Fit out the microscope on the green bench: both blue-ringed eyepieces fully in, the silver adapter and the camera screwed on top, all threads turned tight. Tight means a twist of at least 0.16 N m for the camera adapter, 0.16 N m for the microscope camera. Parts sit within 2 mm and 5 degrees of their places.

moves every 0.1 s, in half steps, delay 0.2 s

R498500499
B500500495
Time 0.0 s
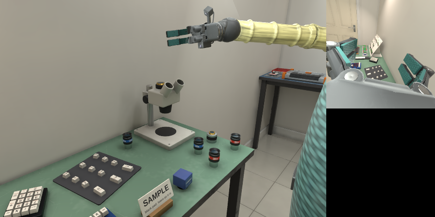C521 R514510444416507447448514584112e682518479

B500500481
R503498500 B500500463
B500500448
R504498501 B500500439
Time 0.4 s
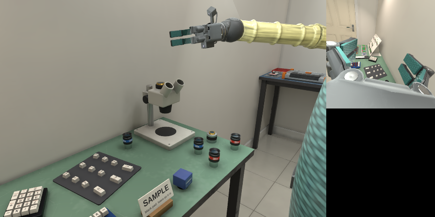C521 R519510447414507450451514586112e686518477

B500500437
B500500441
R499500497 B500500452
B500500467
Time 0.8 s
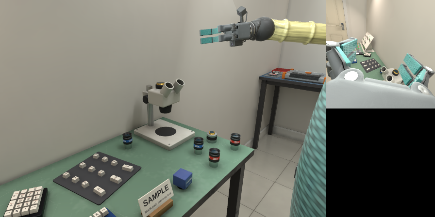C521 R546510461406507466467514594112e714519460

R495500497 B500500485
R492500499
hold
hold
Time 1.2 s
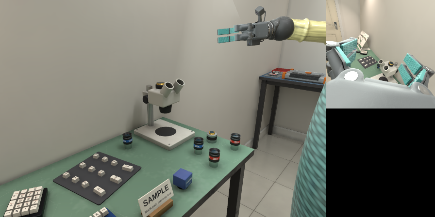C521 R558510465404507474475514596112e729519448

hold
R495502498500500500466
R483508494501500498500
R464520486501502494500
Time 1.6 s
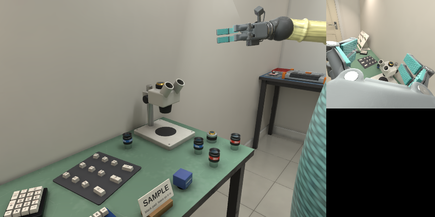C521 R558510465404507474475514596112e728518449

R444532477500504489500
R424542468500506485500
R411550458500508480500
R412552452501510478500
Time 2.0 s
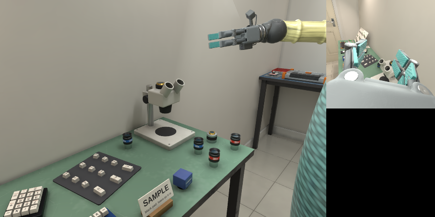C521 R549515462404512476477515596078e723513452

R417548450501512478500
R425544451503512479500
R428544455503512479500
R433544455501512478500
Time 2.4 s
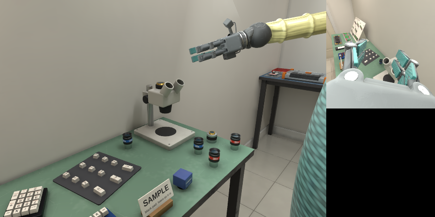C521 R530526452405527482487518598078e706492458

R435542454501512478500
R436542456503512479500
R436546456504514477500
R436552458504516477500e353400452
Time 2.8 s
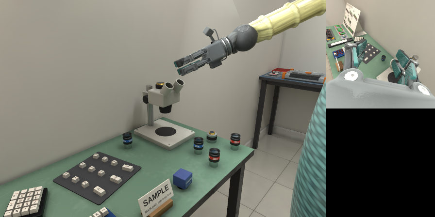C521 R516535443409541490498518598078e681466456

R434558457505516478500e350424457
R433566463505518478500e345444459
R433576474505518478500e344462461
R435584484505518478500
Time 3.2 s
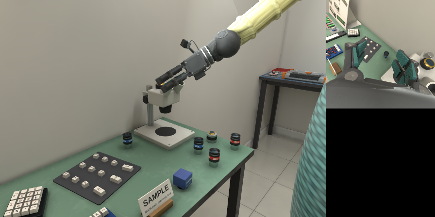C521 R502547434417555502511514598078e650446448

R440592502505518480500
R446594518506518483500
R454592530505518485500
R459586537504516486500e385522473
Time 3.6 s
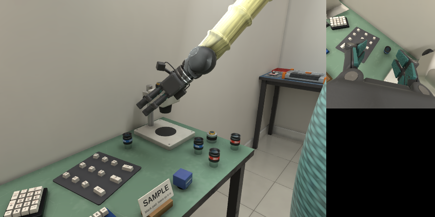C521 R488566433427567514526508596078e617441440

R466574533505512489500
R470560528506510492500
R479544523
R484530517501504498500
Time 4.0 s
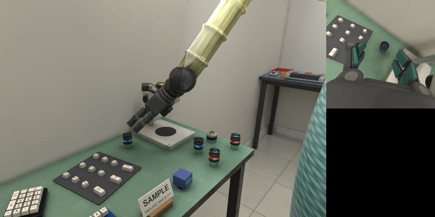C521 R480583440436573524536502593078e592445435

R490516509501504498500
R495506502
R498500499
hold
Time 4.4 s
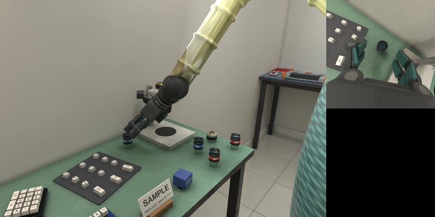C521 R477589443438574526539500592078e584450434

hold
hold
hold
hold
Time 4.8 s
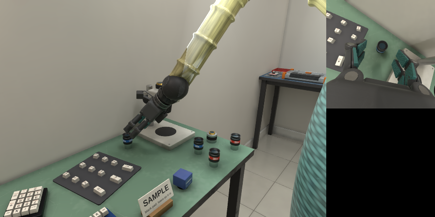C521 R477589444438574527540500592078e583450434

R498504504500500500483
R492508507
R481520513
R473532516
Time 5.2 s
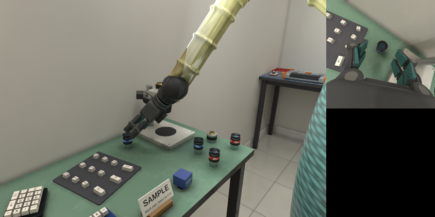C521 R477590444438574527540500592065e583450434

R469538515
R468538512
R474530510e474532510
R481524509e480522506
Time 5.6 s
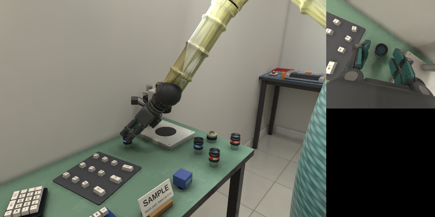C521 R471597447439574527540500592061e578456437

R489514506e489514504
R495506502e497508503
Re501502503
hold
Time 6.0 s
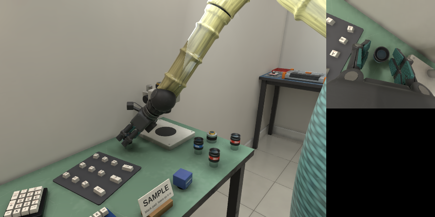C521 R467601449439574527539500592061e574462438

hold
R500500500500498500462
hold
hold
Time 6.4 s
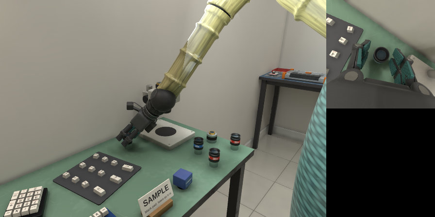C521 R467601449438574527539500592061e574462439

hold
hold
hold
R499496497
R499486497
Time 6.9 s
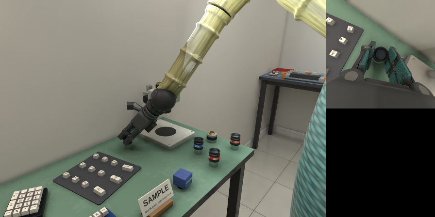C521 R467601449438574526539500592035e574462439

R500462500
R504438500e515448461
R526424492506496501500e534434458
R551424483512492499500e552428462
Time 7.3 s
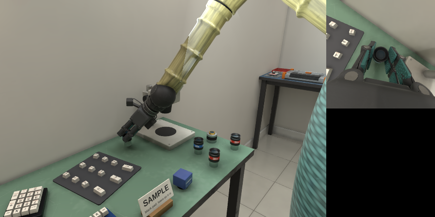C521 R467596449438574526539500592035e575459437

R573432478515490496500e561428462
R586446475514488493500e559428452
R593454474516488489500e554428439
R595458474515488485500
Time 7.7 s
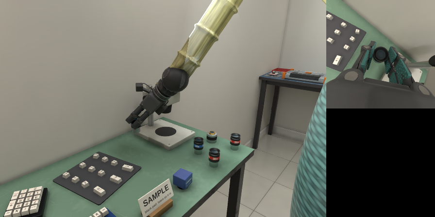C521 R479581445438573529533491594035e585444429

R598458476515486485500
R597458480516484488500
R598456487516484494500
R594452496514484498500
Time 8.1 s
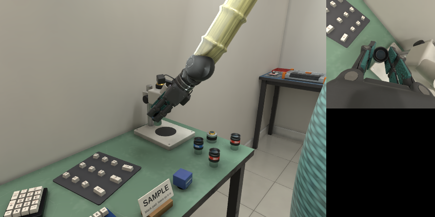C521 R499571439441575531522478595035e598430416

R584448509513484506500
R573446522514484513500e641500541
R563452535512486518500e647522563
R555460540511486520500e650542576
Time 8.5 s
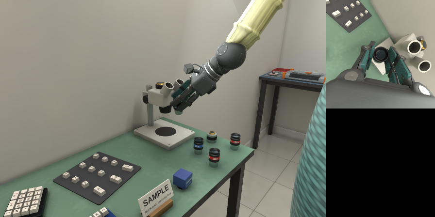C521 R519561439436570531511468594035e621422414

R546468538507488518500
R539472535505492518500
R528472530504494515500
R516474527506494511500
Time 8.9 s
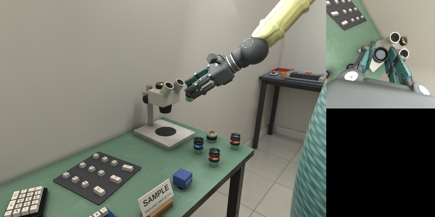C521 R530552447424558529507463593035e652429428

R501480518504496506500
R490484508503498503500
R486488502
R489492500501500503500
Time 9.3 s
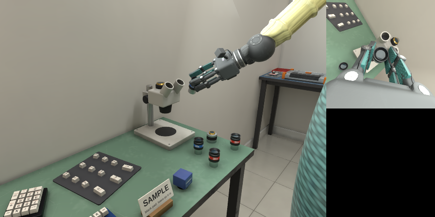C521 R533548452419552528506460592035e668437434

R494496499
R496498500
hold
hold
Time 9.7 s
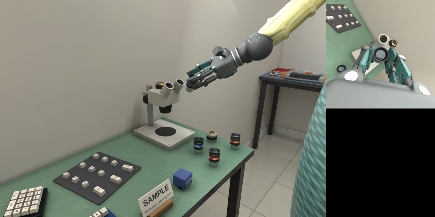C521 R531546453418551528507460591035e668438435

hold
R492496499502498501500
R484492497501498503500
R473488497500498504500
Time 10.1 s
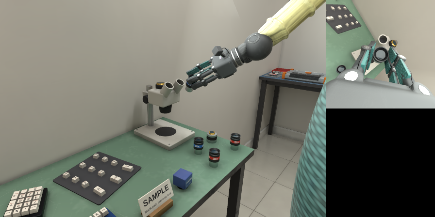C521 R530546453418551528507460591035e667438435

R464486497499496506500
R461484500501496507500
R462486503501498507500
R462490501501498507500e473508516
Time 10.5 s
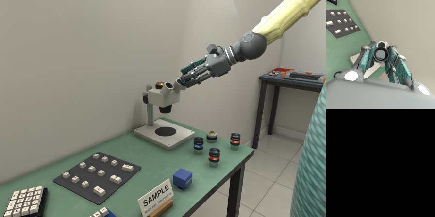C521 R524544452416548526506460591035e665439437

R462494501500498504500e473508516
R469500501501498503500e477512518
R479506504e482512516
R486506502e487510514
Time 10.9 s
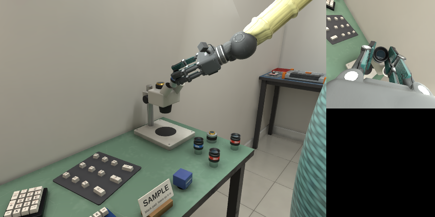C521 R516542453414545526506459591035e659441441

R490506502e491506509
R493506501e490504507
R493504501e492502503
R491504500e492502503
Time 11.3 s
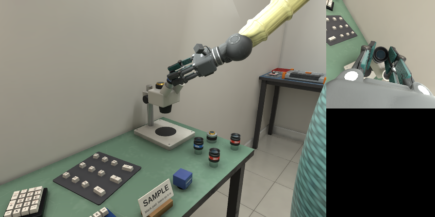C521 R513543453414544526506459591035e656442443

R491504500499498502500e497506507
R496500498499496508500
R498502499501494513500
R502506501502492516500
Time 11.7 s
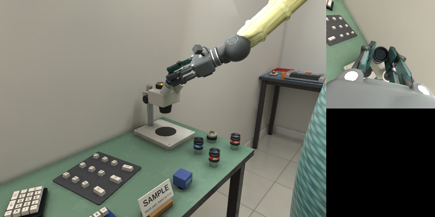C521 R512544454414544525506459591035e655442443

R501508503500492515500
R496512505499494508500
R493514506501498503500
R491514505
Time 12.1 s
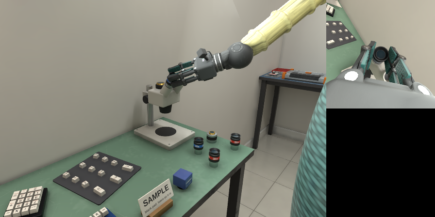C521 R513545454408534521506460591035e662455454

R488518508
R487520510
R487520510
hold
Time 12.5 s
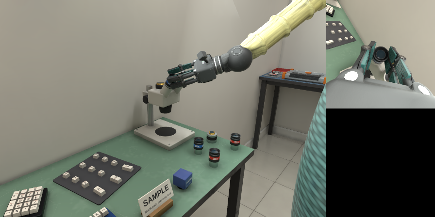C521 R512547455408533521506459591035e663460457

hold
R492508503499500497521
hold
hold
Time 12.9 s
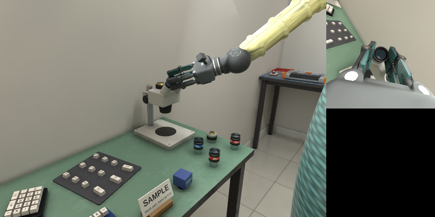C521 R512548456408533521506459591035e663461459

hold
hold
hold
R500500500
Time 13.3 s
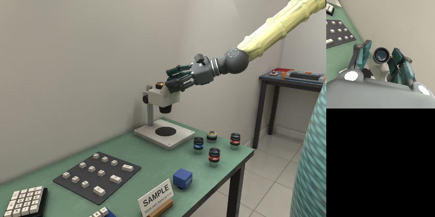C521 R511549456408534520505460591057e661461459

hold
hold
hold
R505498498
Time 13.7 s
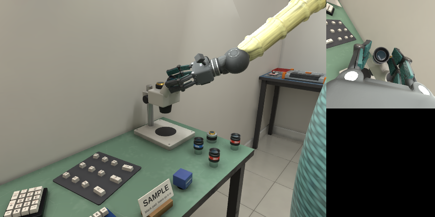C521 R511549456408534520505460591057e661461459

R513492495
R531482490
R549476484499502497500
R562480479497502483500e550446441
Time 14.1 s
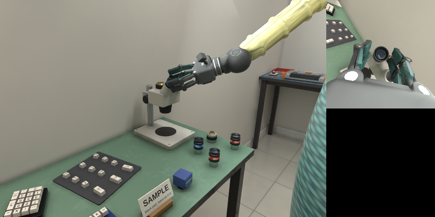C521 R513548456408534520506460591057e663460458

R562492475492502470500e529416415
R549520474488504459500e480396403
R537548477487506455521e429386400
R534566478487506455500e395390398
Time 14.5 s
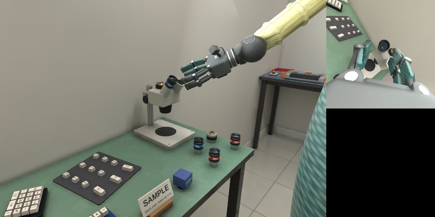C521 R526545451414547520501464593057e673450447

R540576474485508456500e383408404
R552584473483508464500e410448442
R556588473480506476500e450490493
R556586477477502488500
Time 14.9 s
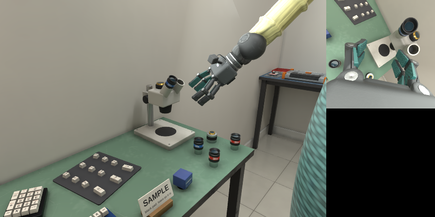C521 R534559445434573517496474597078e656430428

R549582478476500496500
R530572481478500499500
R515564485483500499500
R502548490488500497500
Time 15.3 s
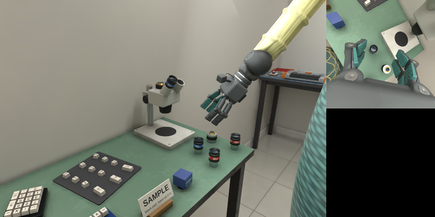C521 R545577440439579505496491600078e654435435

R495534496493500497500
R495518498497500497500
R496508498
hold
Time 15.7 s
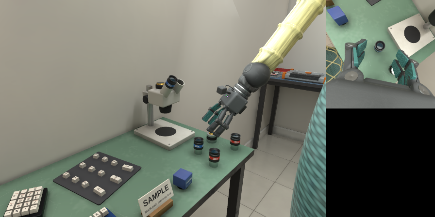C521 R546587439440580498496499600078e654445447

hold
hold
R494504499498500499483
R490512498
R480526495
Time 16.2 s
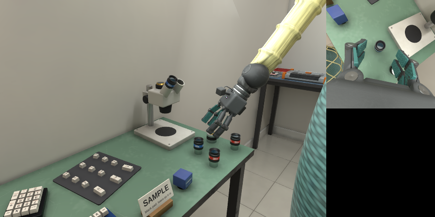C521 R546587439441581499496499600078e652445447

R471538496499500502500
R467546496
R468544499
R473536497
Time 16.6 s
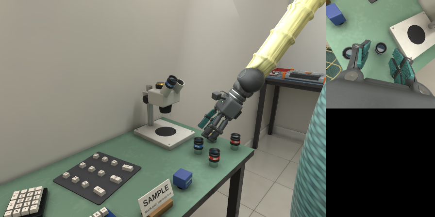C521 R541593438441581498496500600061e647451452

R480526495
R489514500
R496508500
hold
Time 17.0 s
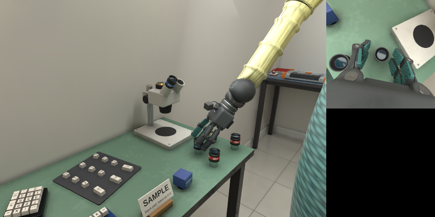C521 R536601437441581498496500600061e640459460

R496500498
R498500499500500500462
R500500500
hold
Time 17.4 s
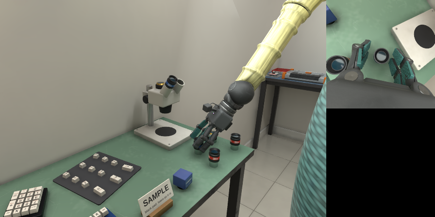C521 R535602438441580498496500600061e640461461

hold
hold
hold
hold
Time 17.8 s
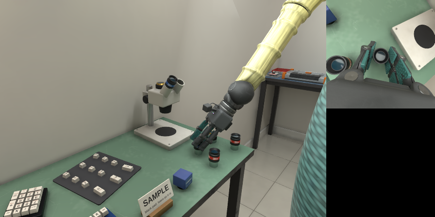C521 R535602438441580498496500600036e640461461

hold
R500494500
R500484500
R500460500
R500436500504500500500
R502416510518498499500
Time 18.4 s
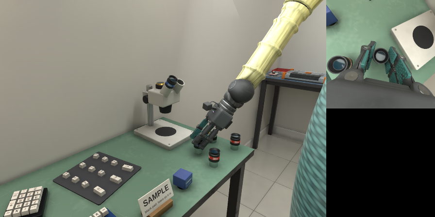C521 R535599438441580497496500600036e640459460

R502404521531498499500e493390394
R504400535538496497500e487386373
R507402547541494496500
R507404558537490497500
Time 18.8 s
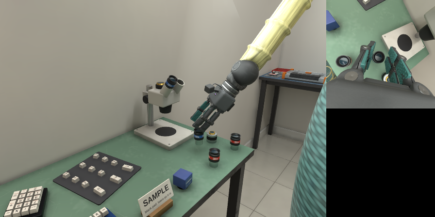C521 R536581441441580509495485599036e641441444

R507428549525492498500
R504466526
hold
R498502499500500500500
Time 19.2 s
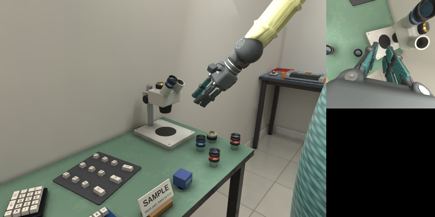C521 R537564451441577523489464593023e643425421

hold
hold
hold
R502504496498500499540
